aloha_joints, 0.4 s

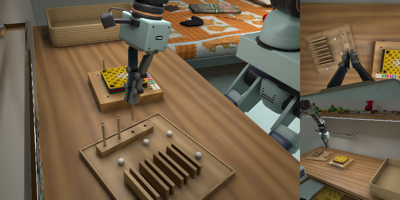R joints 17 29 25 105 -17 37 4, 564 35 128, 20 4 -98, 21 -98 0, 4. Torso joints 312. Camera 763 489 459, -39 -72 -57, -89 46 3
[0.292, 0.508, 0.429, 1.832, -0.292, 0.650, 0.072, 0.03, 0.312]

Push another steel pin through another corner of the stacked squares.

[0.546, 0.418, 0.472, 1.962, -0.204, 0.612, -0.183, 0.00, 0.312]
